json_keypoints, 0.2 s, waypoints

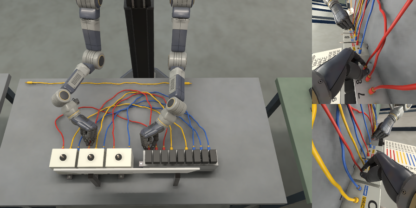R 659 -216 57, 74 -3 -67, 8 100 4, 0, tips 14 40 124, 16 56 126, 7 45 64, -10 42 56, -22 42 51. L 687 54 53, 71 -3 -71, 1 100 -4, 1, tips 17 -35 124, 16 -57 125, 7 -46 63, -10 -42 56, -22 -41 51. Base. Camera 1076 81 1202, -47 1 -88, 1 100 0
{"right": {"points": [569.8, -211.8, 137.0, 658.3, -225.8, 56.7, 660.0, -205.9, 57.5], "thumb": [14.0, 40.1, 123.9], "index": [15.9, 56.4, 125.5], "middle": [6.9, 45.0, 63.6], "ring": [-9.7, 42.5, 56.2], "little": [-21.9, 41.6, 51.0]}, "left": {"points": [602.7, 57.6, 137.7, 687.4, 64.4, 52.4, 687.3, 43.3, 53.2], "thumb": [17.5, -35.2, 123.9], "index": [16.0, -57.1, 125.1], "middle": [6.8, -45.5, 62.8], "ring": [-10.1, -42.0, 56.2], "little": [-21.8, -41.5, 50.9]}, "base": [0.0, 0.0, 0.000]}

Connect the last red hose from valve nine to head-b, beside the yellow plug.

{"right": {"points": [570.8, -211.4, 136.8, 659.4, -226.8, 56.6, 661.3, -204.1, 57.5], "thumb": [15.0, 32.0, 124.3], "index": [15.4, 61.4, 124.9], "middle": [5.8, 43.9, 71.3], "ring": [-9.7, 40.7, 63.4], "little": [-20.8, 39.0, 57.8]}, "left": {"points": [603.6, 57.8, 137.7, 688.4, 65.8, 52.3, 688.3, 42.5, 53.2], "thumb": [17.4, -32.6, 123.9], "index": [16.0, -59.1, 125.1], "middle": [6.8, -44.5, 63.8], "ring": [-10.1, -41.0, 57.2], "little": [-21.4, -41.2, 51.2]}, "base": [-0.1, 0.0, 0.000]}
